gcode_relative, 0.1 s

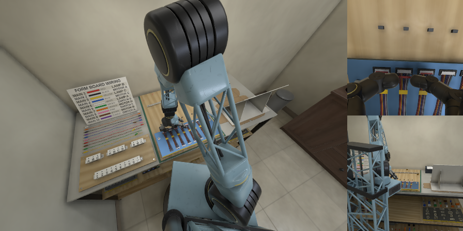R 450 289 46, 1 -1 -100, 48 -88 1, 19, tips 0 -23 157, 30 115 165, 0 19 160, -30 116 164. Base. Head 7 54. Camera 13 212 828, 59 7 -81, 12 -99 0

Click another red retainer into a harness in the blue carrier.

G91 G1 X0.2 Y-0.2 Z-4.5 A0.0 B0.0 C0.0 S17.1
